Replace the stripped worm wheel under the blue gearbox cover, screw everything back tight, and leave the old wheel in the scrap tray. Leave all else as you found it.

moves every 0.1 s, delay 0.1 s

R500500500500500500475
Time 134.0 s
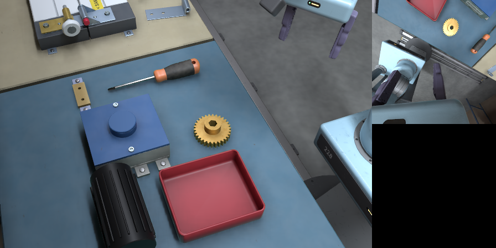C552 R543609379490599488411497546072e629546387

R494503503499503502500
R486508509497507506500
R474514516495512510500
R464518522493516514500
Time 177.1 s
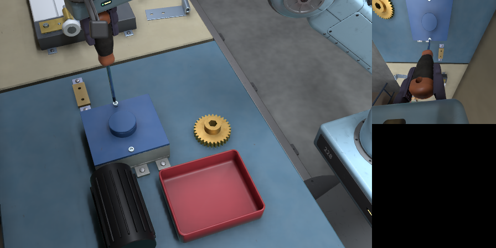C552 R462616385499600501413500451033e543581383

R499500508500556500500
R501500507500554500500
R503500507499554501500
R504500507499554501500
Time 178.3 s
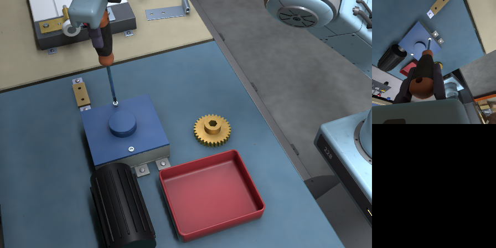C552 R466616391502600500512500599033e544581376

hold
hold
R500505500
R500509500500498500500e503496500
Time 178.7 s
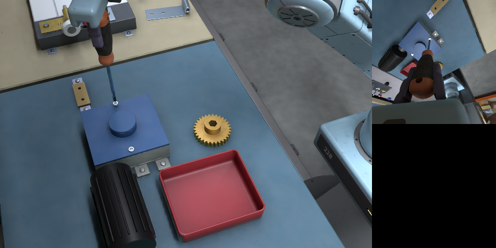C552 R466616391502600500512500599033e544581376

R499506499500487500500
R496503500500473500500
R493503499500459499500
R492503498500450499500
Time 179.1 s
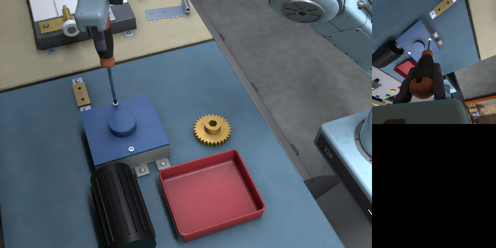C552 R466618391501600500492500600033e545580377

R493503496500447499500
R494503494501446500500
R495503493500445500500
R496503493500443499500
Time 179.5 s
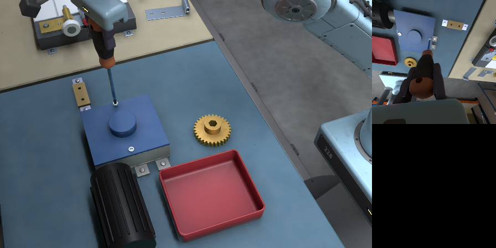C552 R463618390501600501425500566033e543582381

R497503492500443499500
R499503492500443499500
R501503492500443499500
R503503492500443500500
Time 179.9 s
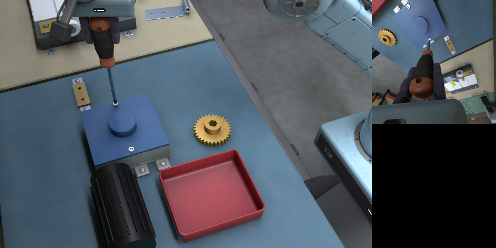C552 R462618386500600502401500486033e543582382

R505503493500443500500
R506503495500443499500
R507503496500444499500
R508503498500444499500
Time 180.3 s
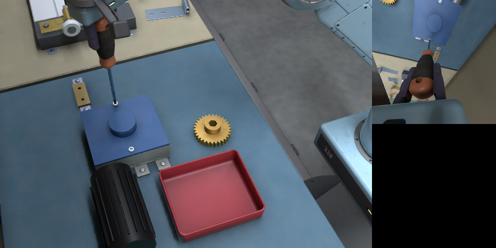C552 R464618383499600501445500416033e546578384

R508503499500445499500
R507503501500445499500
R507503503500446499500
R507503505500447500500
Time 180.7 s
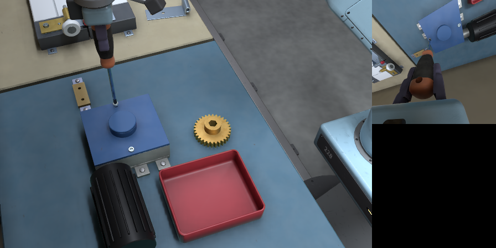C552 R468618383498600500525500403033e550574388

R506503506500447500500
R504503506500448499500
R503503507501450499500
R502503507500455499500
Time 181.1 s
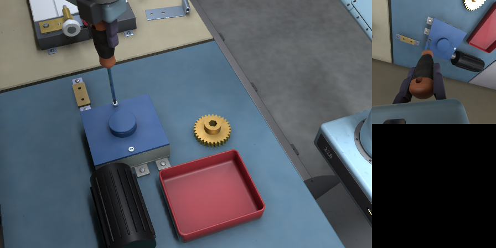C552 R470618385499600498586500449033e552572392

R501503505500473499500
R500503502500491499500
hold
hold
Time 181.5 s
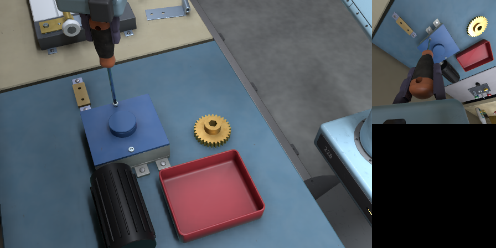C552 R471618387499600498599500489033e553572395

R499503503500479499500
R499503506500459499500e496506512
R498503508500452499500
R497504507500453499500
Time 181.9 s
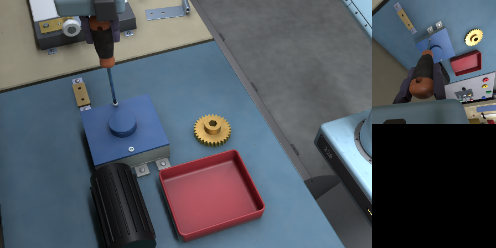C552 R471618388500600498598500520033e552573397

R496503506500457499500
R497499504500474499500
R499494502
R500492500500502500500
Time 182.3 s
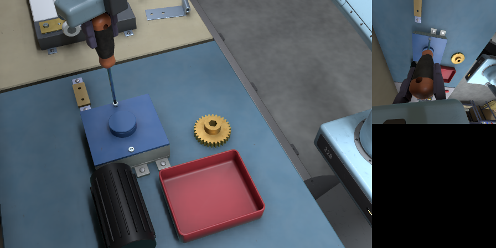C552 R469618390501600498572500570033e550575400

R501493499500510500500
R502493497500527500500
R504492494500542500500
R504491493500548501500
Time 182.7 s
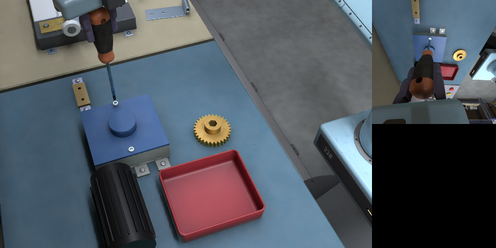C552 R470614390501600498584500555033e550575398

R502492493500550501500
R501494491500549500500
R501495488500548500500
R501497485500547500500
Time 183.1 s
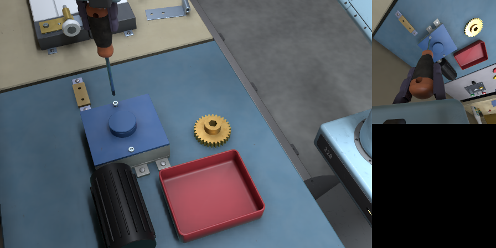C552 R471611386500600498599500484033e552573394

R501498483500547500500
R500500481499546500500
R500500481500546501500
R499500482500548500500
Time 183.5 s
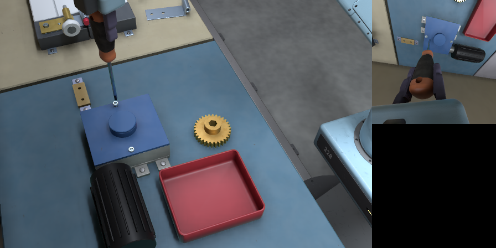C552 R471610379499600498565499424033e552572388

R498499483500549500500
R498500484500549500500
R498500485500549500500
R498500487499550501500
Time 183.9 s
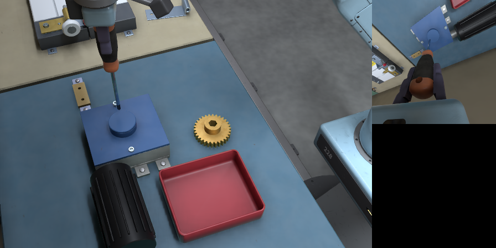C552 R471610372499600500497500400033e552572381

R498500488499551501500
R500499489499551500500e497503491
R500500489500552499500
R501500491500552500500
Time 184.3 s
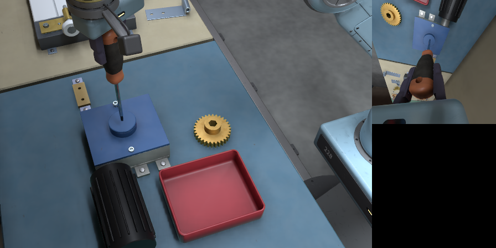C552 R470610366499600501429500430033e551574376

R503500491500552500500
R504500493499552500500
R505501494499550500500
R506502495500550500500
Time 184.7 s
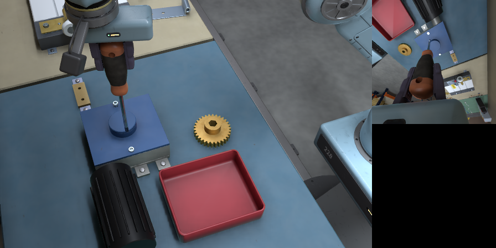C552 R471610362500600502400500501033e551575371

R506505499500550500500
R504508503500550501500
R505509505500551501500
R507510504499551500500
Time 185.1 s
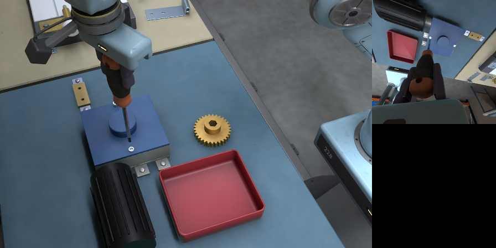C552 R474613362501600501429500570033e554573366

R506509503499544500500
R505507502500535500500
R503503501500521500500
R501501500500508500500
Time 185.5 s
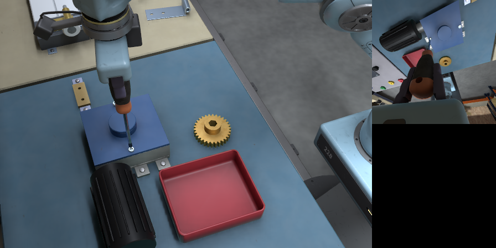C552 R476617363502600500487500599033e557572362

R500500501
R500500500500500500500
hold
R500503500
R500508501
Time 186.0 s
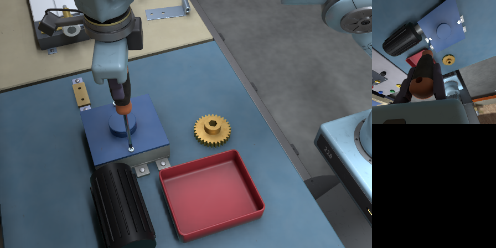C552 R476617363502600500494500600033e557572362

R498508500500484500500
R495504498500461500500
R493504496501449499500
R493503495501446499500
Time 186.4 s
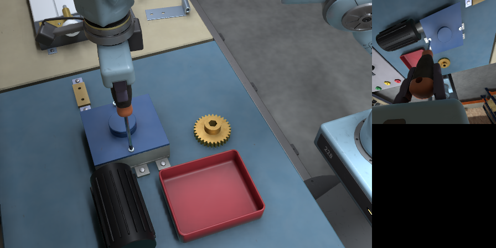C552 R475619363501600501467500595033e556572363

R494503494500444499500
R495503493500444499500
R497503492500443500500
R499503492500443500500
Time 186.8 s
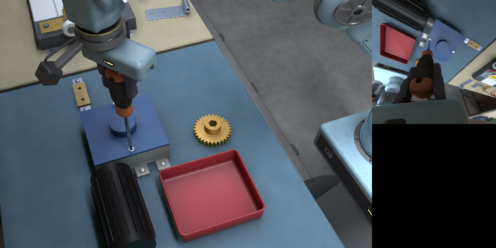C552 R473619361501600502408500540033e554573367

R501503492500443500500
R502503492501442500500
R503503493501443500500
R504503494501442499500
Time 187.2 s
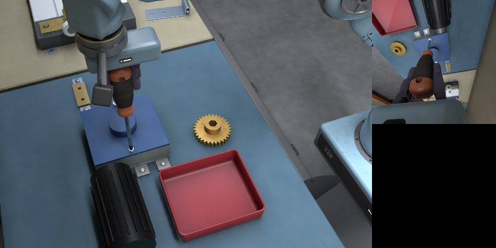C552 R474619357499600502410500456033e555571370

R506503496500443500500
R507503497500444500500e506493514
R507503498501444500500e505494515
R507503500501445500500
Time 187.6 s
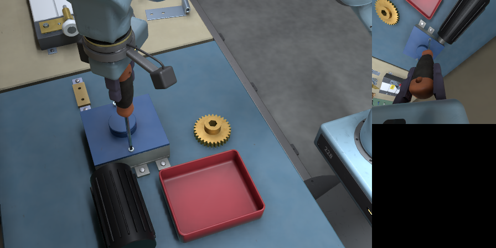C552 R476619355498600500473500404033e557569374

R507503502500445500500
R506503504500447499500
R505503504500448500500
R505503506500447500500
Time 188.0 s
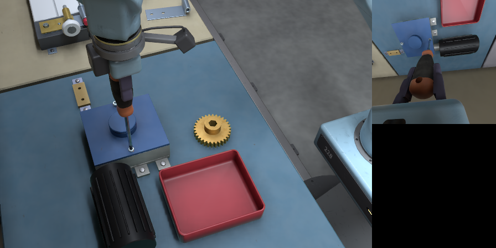C552 R480619356499600499551500414033e559567380

R503503507500447500500
R501503507501448499500
R501503507500449500500
R500500506500463500500
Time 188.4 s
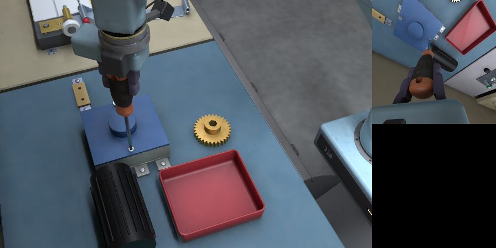C552 R481619359500600498597500476033e559566385

R500496503500483500500
R499494498500509500500
R500495495500533500500
R499499493500546500500
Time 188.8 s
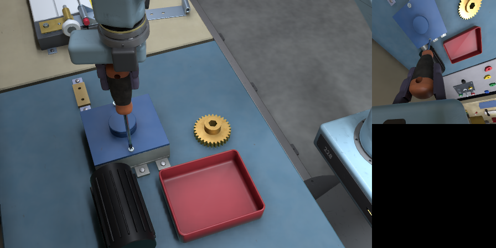C552 R481617360500600498600500502033e559566386

R498500493500549501500
R497499493500551501500
R495499494499551500500
R494500495499552500500
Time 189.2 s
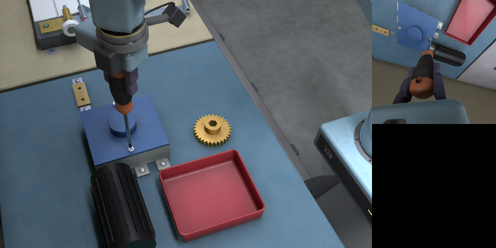C552 R481617357499600499575500434033e560566381

R493501497500552500500
R493500498500553500500
R492500499500554500500
R492499501500554500500
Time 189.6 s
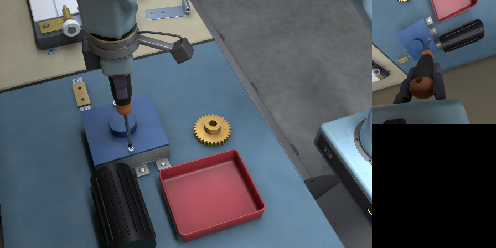C552 R478617355498600500506500400033e558568376

R493500502499555500500
R493500505499556501500
R495500506500556501500e495505496
R496500506500556500500e495505496
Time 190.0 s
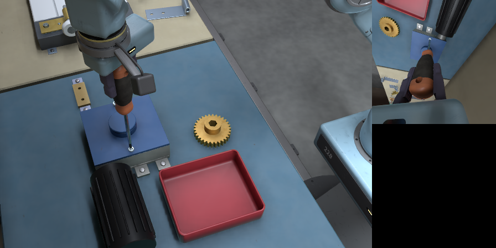C552 R474617356499600501429500429033e555571371

R497499508499557500500
R498500508499557500500
R501500508500555500500
R503500508500555500500
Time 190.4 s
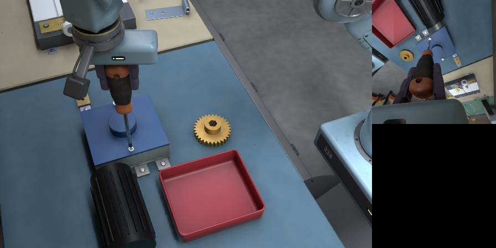C552 R473617359500600502400500507033e554573369

R504499507500555501500
R504499507499554501500
R506499505499554500500
R507500504500554500500
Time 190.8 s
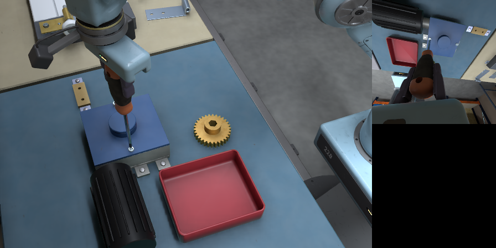C552 R474617362501600501438500578033e555572366

R506500502500544500500
R504500501500522500500
hold
hold
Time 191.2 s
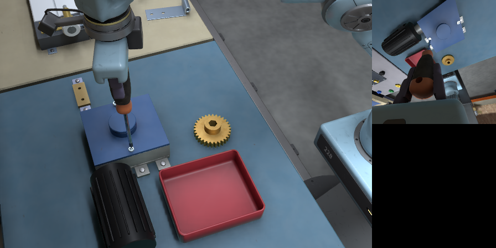C552 R476617364502600500494500600033e557572362

hold
R499504499
R498508499500497500500
R496507498500478500500
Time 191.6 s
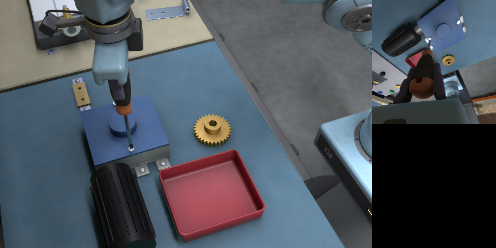C552 R476618363502600500493500600033e557572362

R494503497500457500500
R493503496500447500500
R493503495500445500500
R494503493500444500500
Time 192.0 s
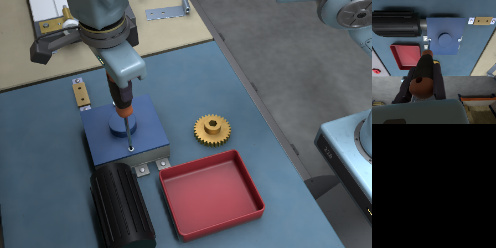C552 R474619362501600502436499577033e555572365

R495503492500443500500
R497503492500442500500
R499503491500442500500
R501503492500443500500
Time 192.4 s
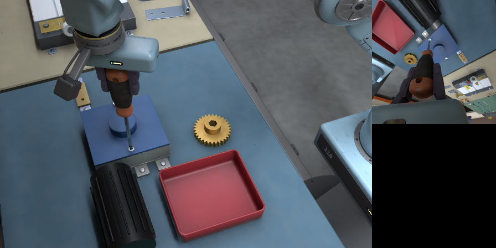C552 R473619359500600502400500502033e554573368

R502503492500443500500
R503503493500442500500
R505503494500442500500
R506503496500443500500
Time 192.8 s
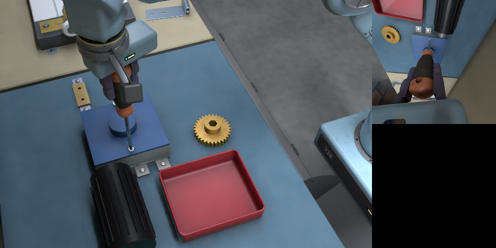C552 R475619356499600501433500426033e555571371

R506503497500444500500
R507503499500444500500
R507503500500445500500e506494516
R506503502500446500500
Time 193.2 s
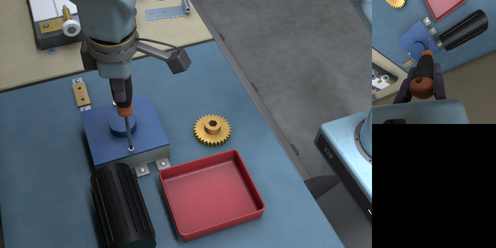C552 R478618355498600500510500400033e558568375

R506503504500446500500
R505503505500447500500
R504503505500448500500
R502503506500447500500
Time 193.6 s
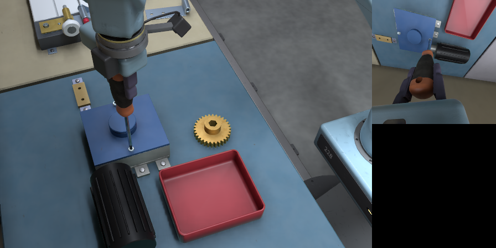C552 R481618357499600499578500437033e559566381

R501503507500448500500
R500503507500451500500
R499499505499469500500
R499495501499490500500
